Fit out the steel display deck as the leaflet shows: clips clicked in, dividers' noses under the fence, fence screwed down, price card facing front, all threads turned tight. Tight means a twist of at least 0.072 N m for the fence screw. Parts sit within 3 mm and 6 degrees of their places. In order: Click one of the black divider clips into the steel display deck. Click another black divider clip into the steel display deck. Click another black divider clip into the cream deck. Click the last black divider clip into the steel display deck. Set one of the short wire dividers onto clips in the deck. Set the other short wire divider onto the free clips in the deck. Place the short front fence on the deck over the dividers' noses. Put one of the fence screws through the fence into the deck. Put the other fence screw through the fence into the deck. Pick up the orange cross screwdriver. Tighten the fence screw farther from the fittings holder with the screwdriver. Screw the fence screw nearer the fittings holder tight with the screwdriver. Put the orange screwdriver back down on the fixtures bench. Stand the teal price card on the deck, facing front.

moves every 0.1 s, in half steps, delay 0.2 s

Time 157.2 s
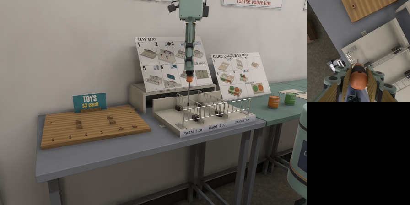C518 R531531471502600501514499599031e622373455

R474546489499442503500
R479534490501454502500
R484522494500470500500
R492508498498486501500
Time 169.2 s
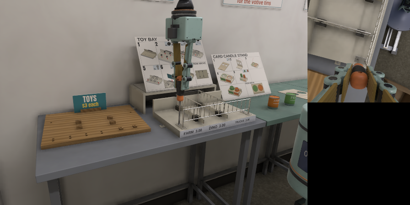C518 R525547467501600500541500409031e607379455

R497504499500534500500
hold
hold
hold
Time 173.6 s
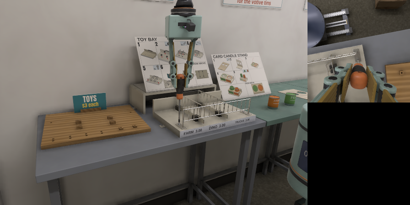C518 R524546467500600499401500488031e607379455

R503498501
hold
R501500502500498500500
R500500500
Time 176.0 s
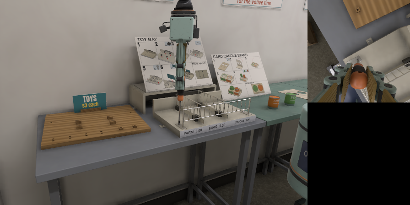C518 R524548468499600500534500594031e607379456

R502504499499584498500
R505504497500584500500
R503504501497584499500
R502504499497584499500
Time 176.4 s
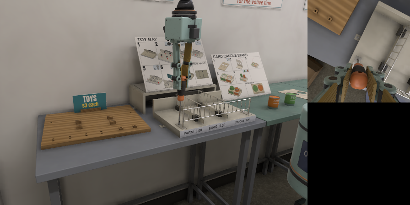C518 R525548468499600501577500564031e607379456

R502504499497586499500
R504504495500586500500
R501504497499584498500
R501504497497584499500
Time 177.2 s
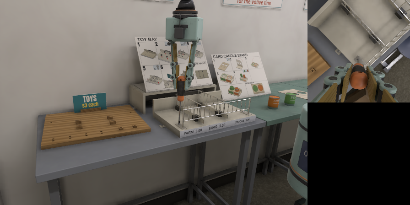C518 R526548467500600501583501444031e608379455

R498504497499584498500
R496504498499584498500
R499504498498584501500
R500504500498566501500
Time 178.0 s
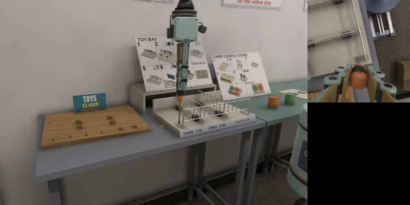C518 R525548467500600500507500400031e607379455

R502496499500500500500
R502490499500496500500
R502490499500466500500
R501494502500436500500
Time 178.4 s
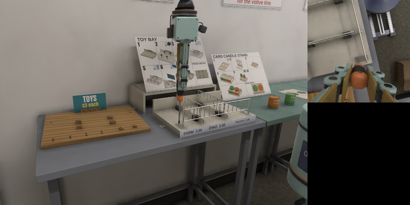C518 R525547466500600500508500400031e608379455

R502498503500420500500
R502498503500418500500
R499500503500418500500
R499500503500418500500
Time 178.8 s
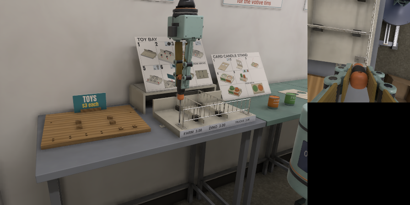C518 R526546467500600500551500414031e609378455

R501500504500416500500
R499500503500416500500
R499500503500416500500
R499500503500418500500
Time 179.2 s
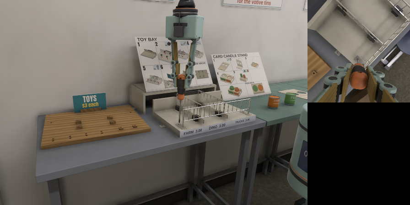C518 R526546468500600500591500458031e609378455

R499498503500418500500
R497500502500416500500
R497500502500416500500
R497500502500416500500
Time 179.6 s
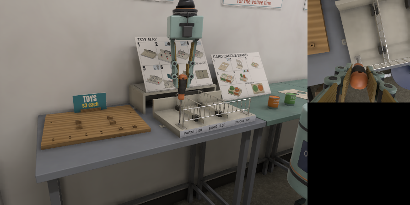C518 R525546468500600500599500517031e608379456

R497498502500418500500
R496500501500418500500
R496500501500416500500
R497500499500416500500
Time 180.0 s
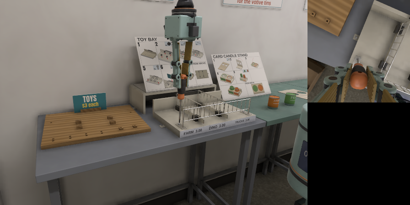C518 R525546468500600500571500570031e608379456

R501500497501418502500
R501500497501418502500
R496500498500416500500
R494500499499416498500
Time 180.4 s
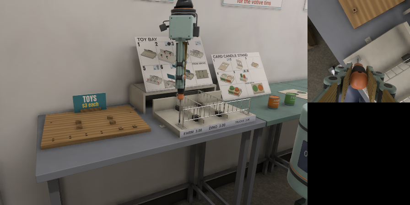C518 R524546468500600500518500598031e607379456

R496500498499416498500
R501500497500418500500
R502498499499418503500
R502500499499416503500
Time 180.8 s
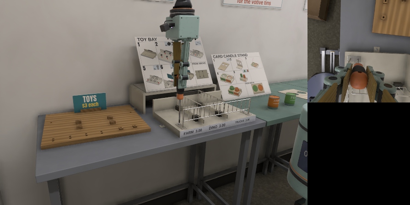C518 R523546468501600500452500588031e607379456

R501500497500416500500
R501500497500416500500
R499498496502416499500
R501498497500418500500
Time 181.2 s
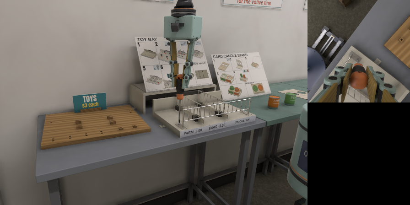C518 R524546467500600500414500551031e607379456

R499500496500418500500
R502500499500434500500
R502500499500468500500
R500500500500492500500
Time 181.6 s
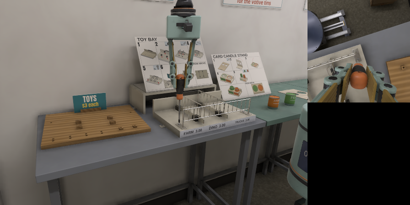C518 R524546467500600500401500489031e607379455

hold
hold
R498506501500500500500
R498514501500504500500
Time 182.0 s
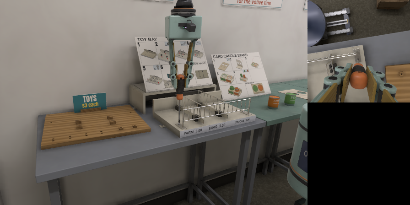C518 R524546466500600500401500485031e607379455

R498512501500534500500
R499504503500566500500
R499504503500582500500
R499504503500584500500
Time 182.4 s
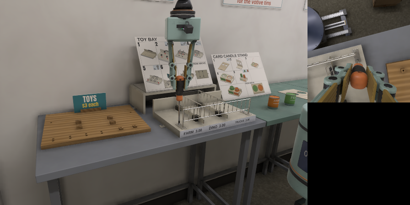C518 R523548467500600500400500501031e606380455

R501504504500584500500
R502504503500584500500
R502504503500584500500
R500504500502584499500
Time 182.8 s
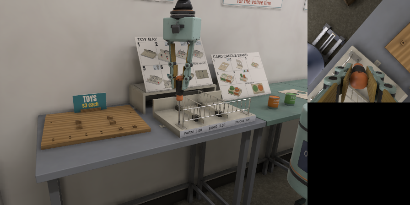C518 R523548468500600499423500564031e606380456

R502504499502584499500
R503504501500586500500
R503504501500586500500
R501504502499584498500
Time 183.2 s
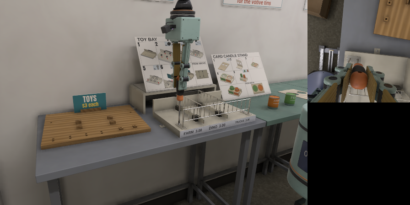C518 R523548468500600500466500594031e606380456

R501504502499584498500
R504504499500586500500
R507504500499586503500
R500504500499584498500
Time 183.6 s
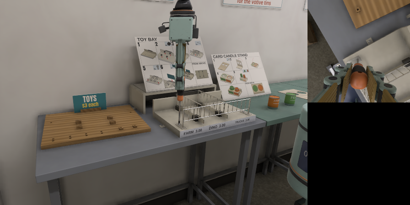C518 R524548468500600500534500594031e607379456

R502504499499584498500
R502504499499586498500
R507504496501586502500
R503504498498584501500
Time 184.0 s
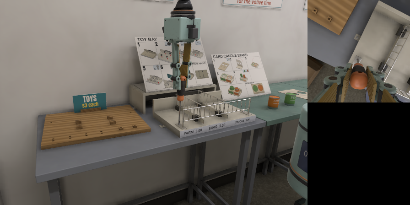C518 R525548468500600501582500557031e607379456

R501504497499584498500
R500504500497584499500
R503504498498584501500
R499504496500584500500
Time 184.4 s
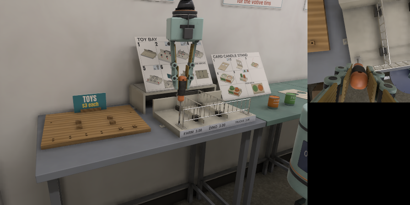C518 R525548468500600500600500500031e607379456

R501504494500586500500
R498504497499586498500
R501504497498584501500
R499504498498584501500
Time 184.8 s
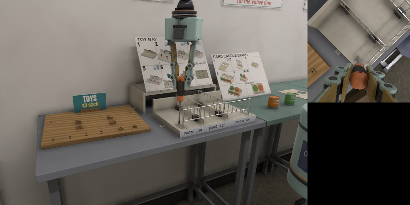C518 R525548467501600500582500442031e607379455

R497504495500584500500
R499504498498584501500
R501504497499584503500
R498502501498566501500
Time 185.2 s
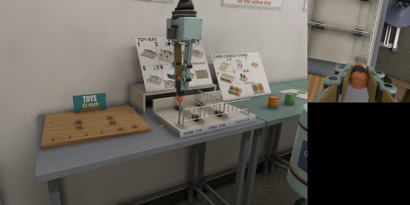C518 R525548466501600501534500406031e607379455

R496502498500534500500
hold
hold
hold
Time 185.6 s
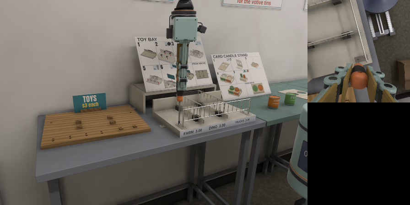C518 R525548466501600500504500400031e607379455

R501496502
R501490502498494501500
R502488503498466501500
R501494502500436500500
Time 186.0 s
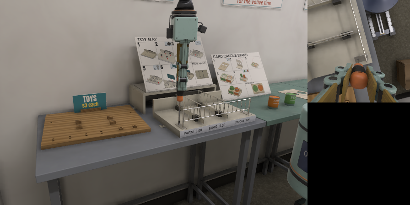C518 R525547466500600500505500400031e607379455

R502500503500420500500
R502500503500416500500
R501498504500416500500
R499498503500418500500
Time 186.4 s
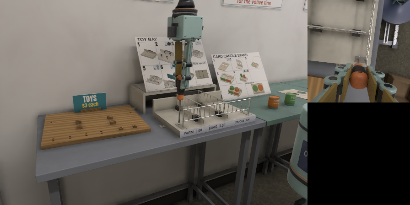C518 R525547467500600500548500412031e608379455

R499500503500418500500
R499500503500418500500
R499500503500418500500
R499500503500416500500
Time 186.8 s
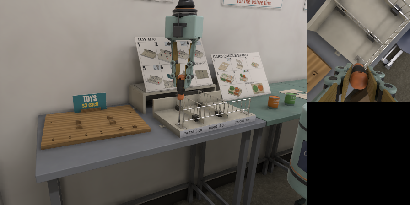C518 R525546468500600500590500456031e608379456

R497500502500416500500
R497500502500418500500
R500500500501416502500
R500500500501416502500
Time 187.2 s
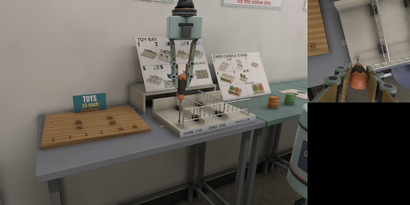C518 R525546468501600500597500522031e608379456

R496498501500416500500
R497498502500418500500
R497500502499418498500
R497500499500416500500
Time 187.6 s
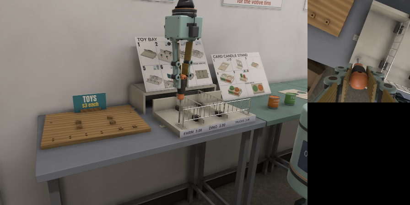C518 R524546468500600500567500574031e608379456

R494500499500416500500
R497500499500416500500
R497500499500418500500
R498500497500418500500
